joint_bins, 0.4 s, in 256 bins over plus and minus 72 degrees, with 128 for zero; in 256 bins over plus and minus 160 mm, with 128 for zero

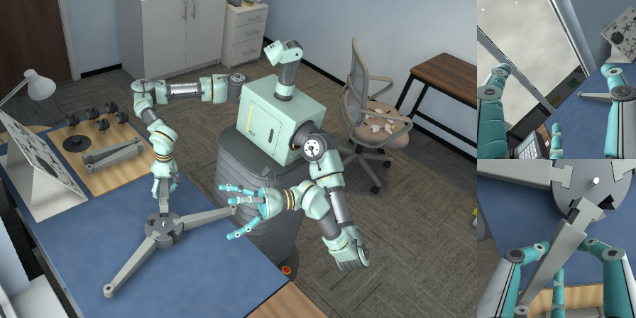R joints 85 35 -88 115 117 -104 146, 449 -118 100, 4 8 -100, 82 -57 -1, 50, tips 0 -20 149, 31 24 147, -31 23 147. L joints 24 54 7 144 -144 71 -85, 477 249 366, 88 -47 -8, -47 -88 -4, 142, tips 0 82 147, 71 -41 147, -71 -41 147. Torso joints 338. Base. Camera 992 732 1172, -55 -51 -66, -75 65 12

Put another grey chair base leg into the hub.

125 125 127 125 127 125 129 62 128 128 128 128 128 128 128 128 128 128 128 128 128 128 128 128 255 128 128 128 128 128 128 128 128 128 128 128 128 128
